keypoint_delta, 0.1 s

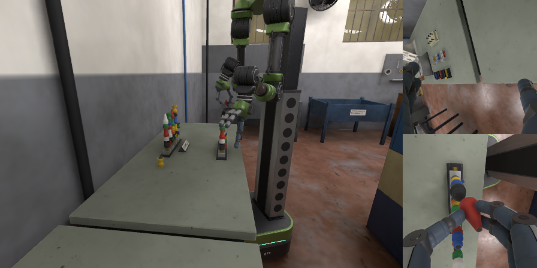R 150 189 1263, 18 98 0, 98 -18 2, 12, tips 0 -14 144, 12 15 146, -12 14 147. L 109 219 703, -41 70 -59, 40 72 57, 126, tips 0 75 145, 12 -74 147, -12 -74 147. Base. Camera 462, 0 29 96, 100 0 0

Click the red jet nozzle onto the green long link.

R479520450511497501488501501t500523489i500482492m500478490 L500501499 B500500500
